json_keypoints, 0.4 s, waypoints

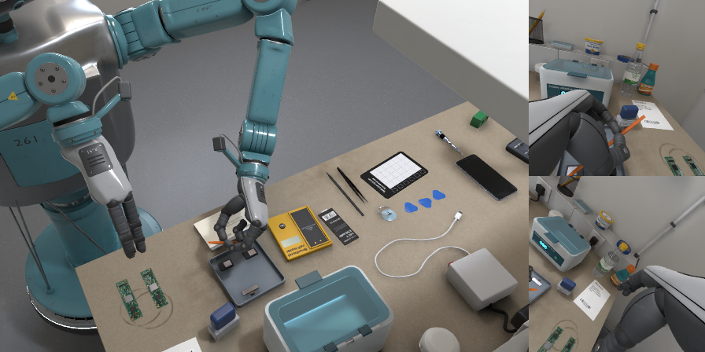R 565 51 253, 0 0 -100, 100 0 0, 96, tips 15 -12 123, 21 106 124, 4 106 125. L 571 207 80, 13 -80 -59, -99 -17 0, 0, tips 18 -38 106, 19 -53 108, 6 -45 63. Camera 1069 -4 846, -59 35 -73, 50 86 1
{"right": {"points": [565.0, 51.0, 373.5, 507.0, 51.0, 253.5, 623.0, 50.9, 253.5], "thumb": [15.0, -12.0, 123.1], "index": [21.2, 105.6, 124.3], "middle": [4.0, 106.3, 125.3]}, "left": {"points": [555.3, 303.1, 150.3, 561.6, 205.5, 80.1, 581.3, 208.8, 80.1], "thumb": [18.4, -37.8, 106.3], "index": [19.2, -52.7, 108.0], "middle": [6.4, -45.1, 63.0]}}

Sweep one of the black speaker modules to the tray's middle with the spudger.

{"right": {"points": [565.0, 51.1, 373.4, 506.9, 51.0, 253.4, 622.9, 51.0, 253.3]}, "left": {"points": [556.9, 302.2, 141.7, 563.1, 204.6, 71.4, 582.8, 208.0, 71.4], "thumb": [19.5, -56.8, 93.3], "index": [23.1, -34.7, 93.1], "middle": [6.4, -45.1, 63.9]}}
